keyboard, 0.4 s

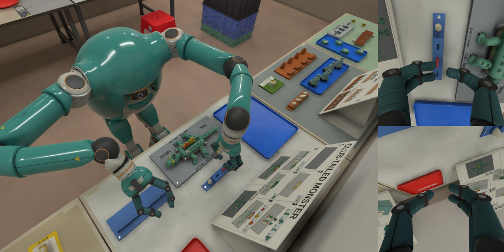R -58 645 196, 64 64 -42, 72 -31 62, 29, tips 0 -23 146, 12 23 146, -12 22 146. L 148 709 381, -2 100 -6, -67 3 75, 17, tips 0 18 129, 12 -16 130, -12 -17 130. Base. Camera 777, 2 79 61, 100 -3 0

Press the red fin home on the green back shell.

L> d7 f23 s4 i2 l2 x1
